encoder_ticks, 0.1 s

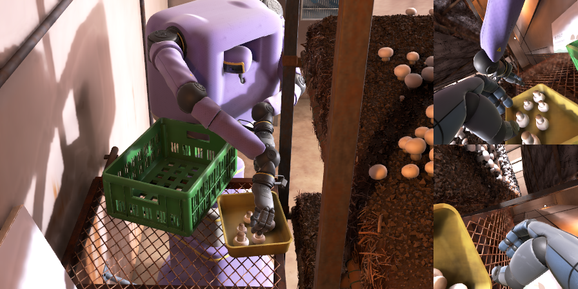R joints 85 27 -121 55 -136 68 -104, 632 -421 109, -10 -52 -85, 86 -48 19, 26, tips 17 19 105, 26 61 106, 7 61 106. L joints 46 -10 -72 76 -3 -46 61, 462 -233 149, 27 -43 -86, -77 44 -46, 24, tips 17 -21 105, 26 -60 106, 7 -60 106. Torso joints 514. Camera 1552 -1401 1168, -64 58 -51, 68 73 -2
3016,2354,667,2671,505,2822,870,26,17,19,105,26,61,106,7,61,106,2577,1934,1229,2910,2018,1529,2742,24,17,-21,105,26,-60,106,7,-60,106,514

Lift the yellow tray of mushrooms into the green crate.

3009,2344,664,2643,501,2811,861,26,17,20,105,26,61,106,7,61,106,2593,1924,1216,2878,2014,1537,2765,24,17,-20,105,26,-60,107,7,-60,107,514
